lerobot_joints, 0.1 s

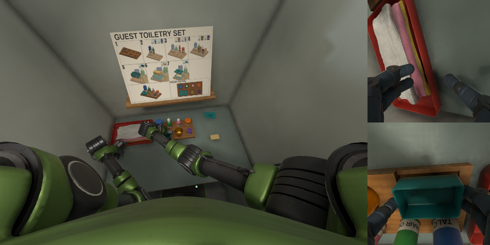R joints -52 32 47 -38 -102 -42, 483 152 850, 22 -2 -98, -15 99 -5, 89, tips 0 -53 145, 12 53 146, -12 53 147. L joints 43 -11 113 -7 -106 -61, 361 417 893, 51 -15 -85, -82 23 -53, 43, tips 0 31 146, 12 -29 146, -12 -30 147. Torso joints 722. Base. Head 0 60. Camera 99 3 1711, 50 0 -87, 0 -100 0
{"right_j1.pos": -52.4, "right_j2.pos": 32.3, "right_j3.pos": 46.9, "right_j4.pos": -37.9, "right_j5.pos": -102.2, "right_j6.pos": -42.2, "right_grip.pos": 71, "right_thumb_x.pos": 0.0, "right_thumb_y.pos": -53.5, "right_thumb_z.pos": 145.5, "right_index_x.pos": 11.5, "right_index_y.pos": 52.9, "right_index_z.pos": 146.5, "right_middle_x.pos": -11.5, "right_middle_y.pos": 52.5, "right_middle_z.pos": 146.6, "left_j1.pos": 43.4, "left_j2.pos": -11.2, "left_j3.pos": 112.9, "left_j4.pos": -7.2, "left_j5.pos": -105.7, "left_j6.pos": -61.1, "left_grip.pos": 34, "left_thumb_x.pos": 0.0, "left_thumb_y.pos": 31.1, "left_thumb_z.pos": 145.7, "left_index_x.pos": 11.5, "left_index_y.pos": -29.3, "left_index_z.pos": 146.3, "left_middle_x.pos": -11.5, "left_middle_y.pos": -29.5, "left_middle_z.pos": 146.6, "t1.pos": 721.9, "forward.pos": 0.0, "left.pos": 0.0, "turn_left.pos": 0.0, "pan.pos": 0.1, "tilt.pos": 60.2}

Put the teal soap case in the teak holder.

{"right_j1.pos": -52.4, "right_j2.pos": 32.7, "right_j3.pos": 45.3, "right_j4.pos": -37.7, "right_j5.pos": -101.3, "right_j6.pos": -41.5, "right_grip.pos": 59, "right_thumb_x.pos": 0.0, "right_thumb_y.pos": -40.3, "right_thumb_z.pos": 145.7, "right_index_x.pos": 11.5, "right_index_y.pos": 41.5, "right_index_z.pos": 146.6, "right_middle_x.pos": -11.5, "right_middle_y.pos": 42.1, "right_middle_z.pos": 146.8, "left_j1.pos": 43.4, "left_j2.pos": -11.2, "left_j3.pos": 112.9, "left_j4.pos": -7.2, "left_j5.pos": -105.7, "left_j6.pos": -61.1, "left_grip.pos": 35, "left_thumb_x.pos": 0.0, "left_thumb_y.pos": 31.6, "left_thumb_z.pos": 145.7, "left_index_x.pos": 11.5, "left_index_y.pos": -29.1, "left_index_z.pos": 146.2, "left_middle_x.pos": -11.5, "left_middle_y.pos": -30.1, "left_middle_z.pos": 146.5, "t1.pos": 721.9, "forward.pos": 0.1, "left.pos": -0.1, "turn_left.pos": 0.0, "pan.pos": 0.2, "tilt.pos": 60.2}
